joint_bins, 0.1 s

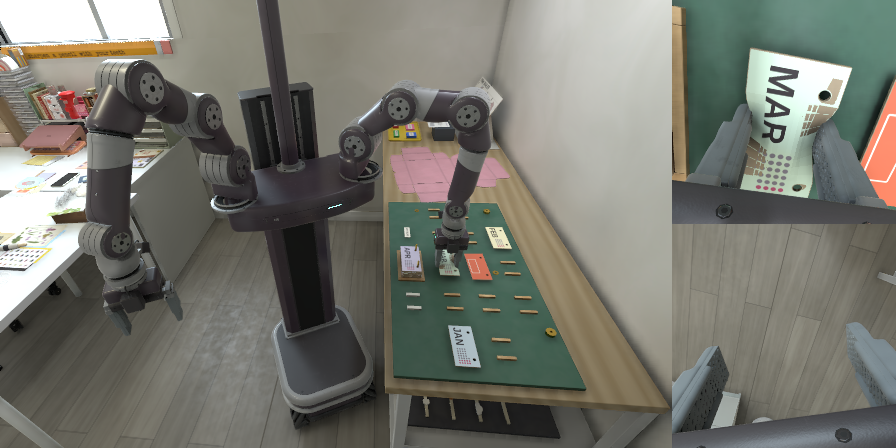R joints 38 20 21 107 0 32 -38, 341 -410 1034, 0 0 -100, 0 100 0, 94. L joints 49 47 34 105 -1 -5 -73, 249 409 831, 0 0 -100, 42 91 0, 48. Torso joints 802. Base. Camera 931 -165 1621, -77 23 -59, 33 94 -5

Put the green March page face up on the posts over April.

128 128 128 128 128 128 128 255 128 126 128 130 128 129 128 155 128 128 128 128
